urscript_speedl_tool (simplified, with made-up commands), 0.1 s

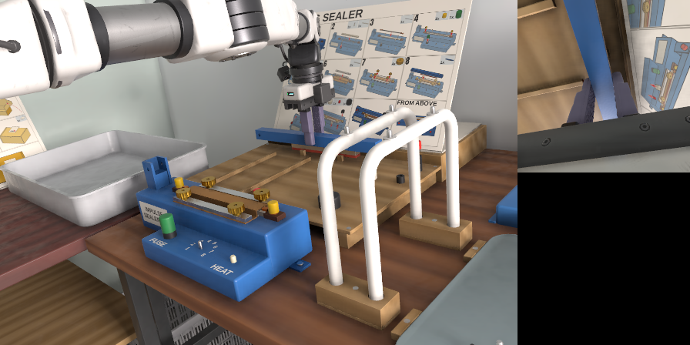R 76 287 986, 0 100 0, 71 0 70, 23. Base. Camera 328, -5 33 94, 99 15 0

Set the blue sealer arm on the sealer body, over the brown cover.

speedl(in_tool([-0.008, -0.064, -0.193, 0.00, 0.00, 0.00]), a=5)
rq_move(255)
set_base([0.000, 0.000, 0.00])
